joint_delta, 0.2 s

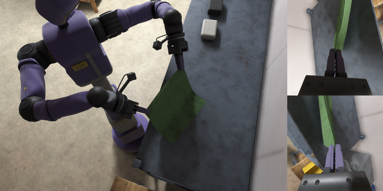R joints 96 14 -85 89 -99 49 -46, 406 134 1556, 37 66 -65, 64 33 70, 2. L joints -44 65 71 127 89 -68 119, 305 333 1553, 76 -20 -61, -64 -32 -69, 2. Torso joints 834. Camera 644 88 2189, -42 10 -90, 43 90 -11

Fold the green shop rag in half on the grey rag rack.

R572460514512475560637498 L543570541359615421382498
